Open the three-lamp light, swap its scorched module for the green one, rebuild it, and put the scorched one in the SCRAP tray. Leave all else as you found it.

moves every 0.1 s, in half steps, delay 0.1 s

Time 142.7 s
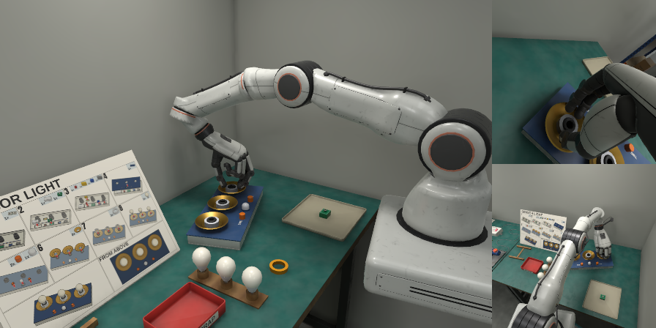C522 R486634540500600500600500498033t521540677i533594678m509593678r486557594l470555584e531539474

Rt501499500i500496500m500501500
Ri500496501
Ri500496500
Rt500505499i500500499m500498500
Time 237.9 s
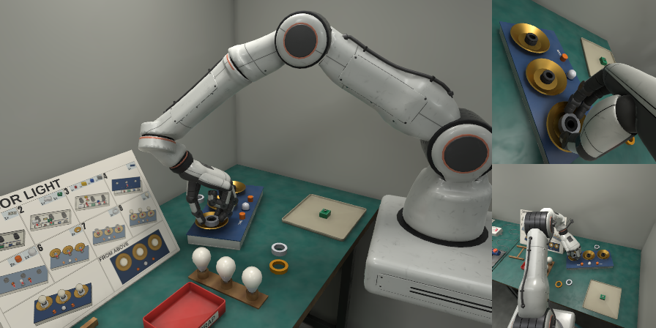C522 R473635485500600499584501554033t520538676i533590678m509593678r486559581l469559573e528512442

R500500500502402501500i499491498r500502499
R500500500502402501500
R499500502502404501500
R499500502502404501500
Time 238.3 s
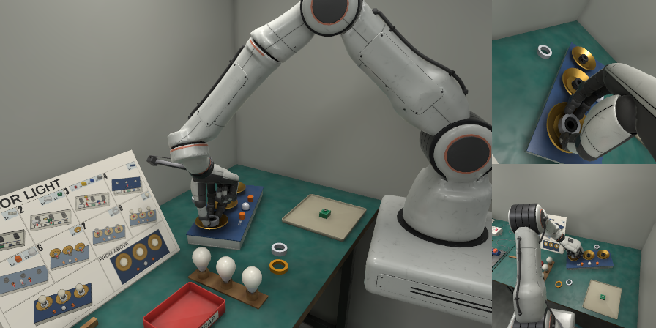C522 R472635485501600499524501597033t520537677i534589678m509592677r486561580l469559572e538498436

R499500502501404503500
R500500500501414503500
R500500500501432503500
R500500500501446503500
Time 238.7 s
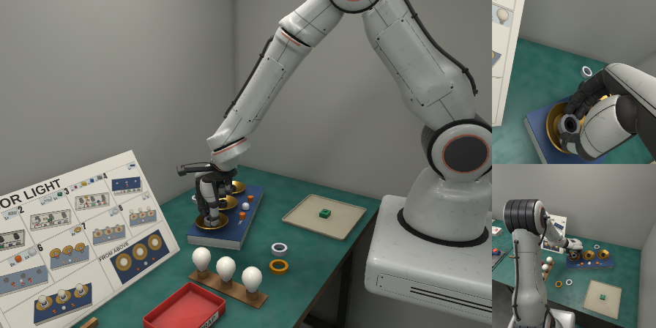C522 R472635484501600500457501590033t520536677i534589678m509592677r486561580l469559572e549488437

R500500500501452503500t503518496i499494498m500494498
R500500500499466502500t501508498i499497499m500497499
Rt500499500i500499500m500500499
R499498502i500500499m500501500
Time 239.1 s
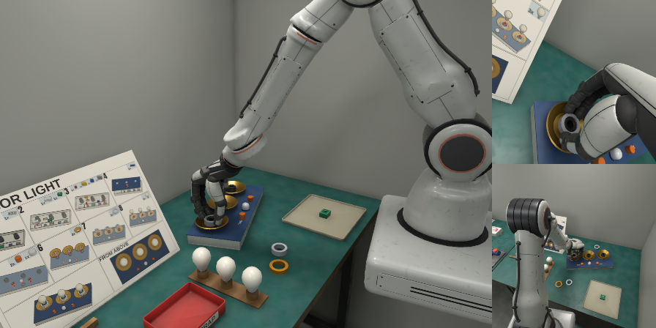C522 R472635484501600500431501573034t521537676i534590678m509593678r486561580l469559572e554486440

R499494502t500498500i500501500m500501500
R498492504501516503500t500497500i500502500m500502500
R500494504501538503500t500496500i500503500m500503500
R501498503500552500500t500496500i500508500m500505500r500497504l501498505
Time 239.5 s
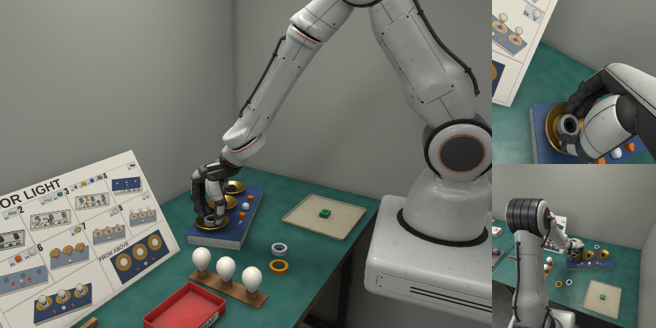C522 R472634484500600500438500578039t520533677i534592678m509595677r486561580l469559572e554486440

R502500501500558500500t501498500r500498504l500498504
R501498503500574500500t501501500m500503500r500497509l501497508
R503498503501590498500t501502500i500503500r500500506
R502500501501596498500r500500505l500500504
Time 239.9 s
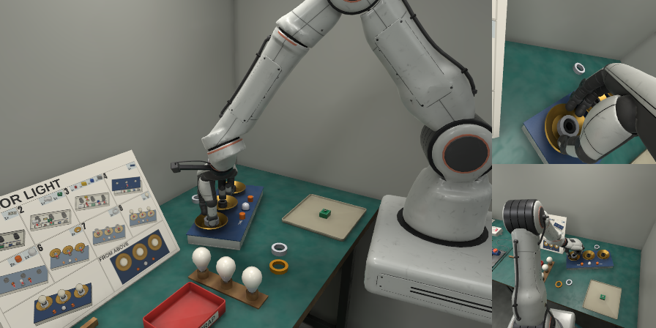C522 R472633485499600500484500599047t521532677i534599678m509600678r486558587l469556579e549489436

R503502499499600497500r500500503l500500503
R503502499499600497500r500500503
R504500500498600499500r500500503l501500502
R504500500498600499500r500499502l501500502
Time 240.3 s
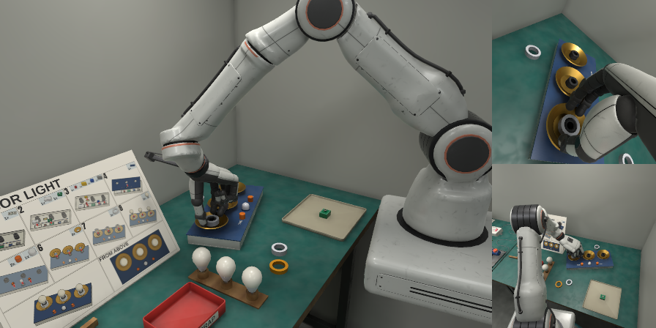C522 R472634485500600501555500584046t521533677i534600678m509600678r486558592l469556583e536500436

R504500502498600499500l501500501
R504500502498600499500r500499501
R504500500498600499500
R504500500498598499500
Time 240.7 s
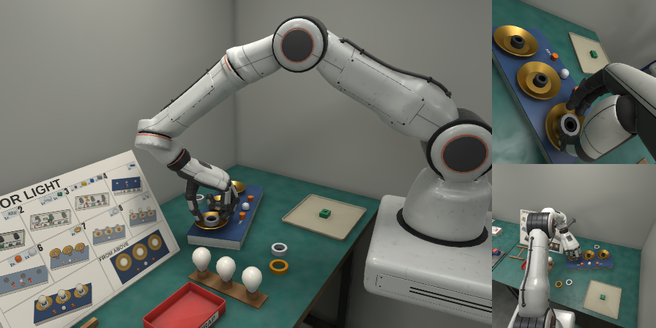C522 R473634485500600501597500523046t521533677i534600678m509600678r486557594l470556585e527514443

R504500500497598501500
R503498499497600501500
R503498499497598501500t500503500i500498500m500498500
R504498500497598501500t500505500i500496500m500496500
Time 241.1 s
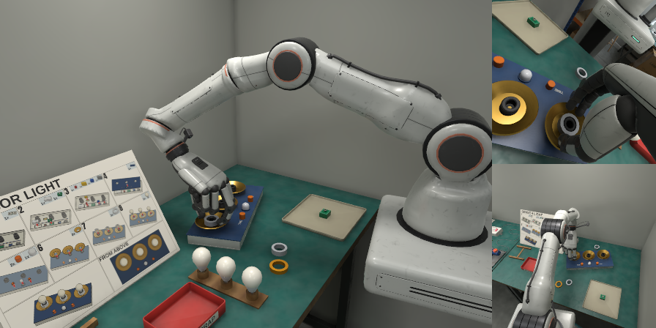C522 R473634485501600501587500451046t521533677i534600678m509600678r486557594l470556585e526525455

R504496500498592504500i500496500m500496500
R503498499498560504500t500499500i500496500m500496500
R503502499497522503500t500499500i500496500m500496500
Ri500496500m500496500
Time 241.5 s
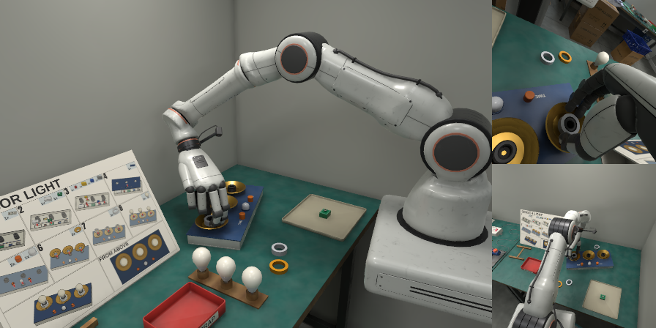C522 R474634485501600501550500413039t521535677i534595678m509595678r486557594l470556585e531523463

Ri500496500m500496500
R502500501i500496500m500501500
Ri500496500
R502500501500494500500t501506499i499499499m500497499r500500499
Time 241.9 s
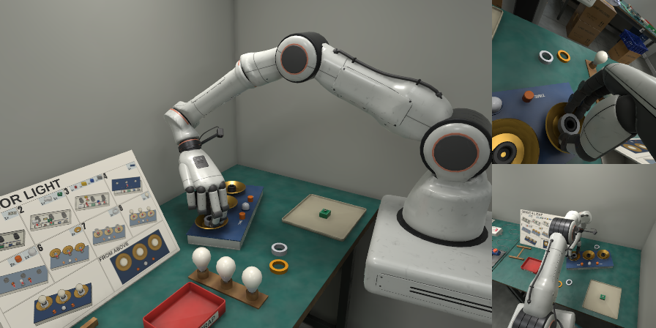C522 R474635485500600500549500413036t521535677i534591678m509594678r486557594l470556585e531523463

R502500501500458500500t501513497i499496498m500493498r500500496l500500497
R499500502500420500500t502519495i499492497m500490497l501500496
R499500502502404501500t501519496i499492498r500500496l501501496
R500500500503402499500t500517496r500500496l501501496
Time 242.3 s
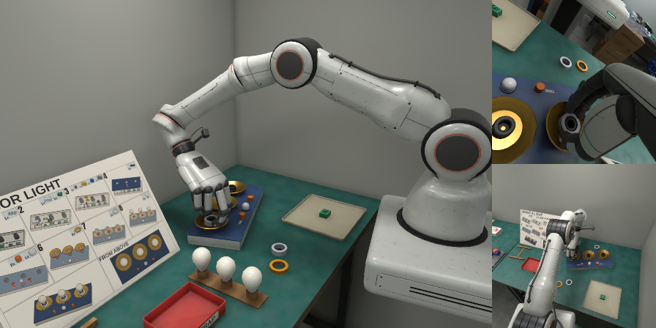C522 R473635485499600499579500439033t522538676i534591677m509593678r486557590l470556581e528525460

R500500500503402499500r500500496
R499500502503402499500r500501496l500501497
R499500502503400499500r500501496l500501497
R500500500503400499500
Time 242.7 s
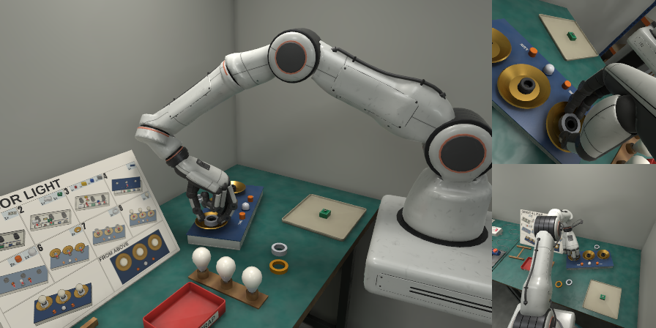C522 R473635485499600499599501510033t522538676i534590677m509593678r486557585l470557577e526520449

R500500500503402499500r499501496l500501497
R500500500503404499500
R500500500502402501500
R500500500502404501500r500502498l500501498
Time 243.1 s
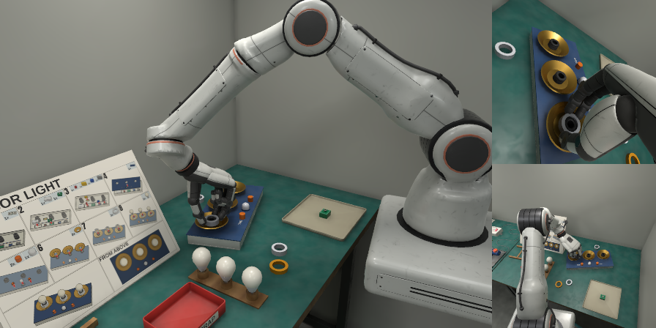C522 R472635485501600499566500575033t521537676i534590677m509592677r486558581l469559574e531506439

R499500502504404502500
R499500502501402503500
R499500502501404503500
R499500502501406503500
